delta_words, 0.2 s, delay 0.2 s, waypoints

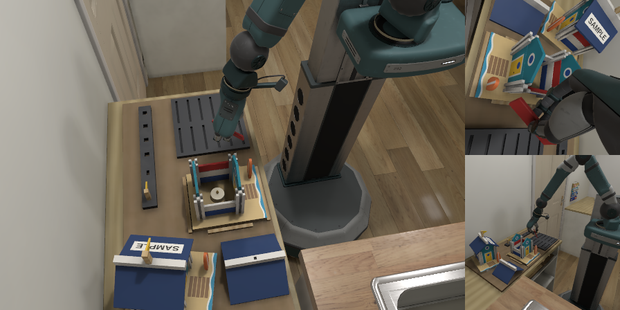R -7 696 541, -3 90 43, -43 38 -82, 3, tips 15 38 124, 22 56 125, 4 54 125. Base. Camera 1741, 0 83 56, 100 -1 0

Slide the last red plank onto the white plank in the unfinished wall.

R left 6 up 38 near 78 tipaway 5 ccw 16 tipright 3 close 3t500504499i500499500m500498499 B500500500
